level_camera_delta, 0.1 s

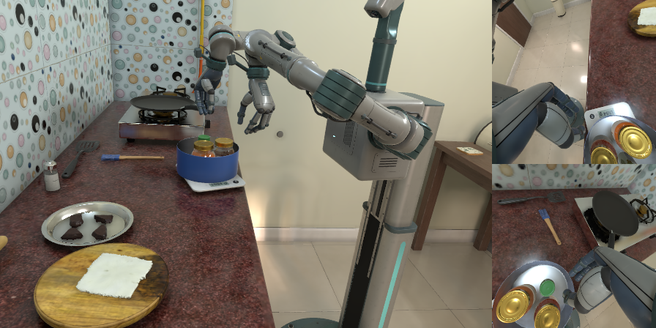R -108 299 1188, 18 90 -40, -59 42 69, 26, tips 15 27 122, 21 68 123, 4 68 122, -13 68 119, -28 70 108. L 20 300 1044, -39 89 23, -60 -43 67, 26, tips 15 -27 122, 21 -68 123, 4 -68 123, -12 -69 120, -28 -70 108. Camera 501, 3 37 93, 100 -7 0

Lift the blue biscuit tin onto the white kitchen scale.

R521485501500500499501t500499500i500500500m500500500r500500500l500500500 L521485501500500500500t500500500i500499500l500500500
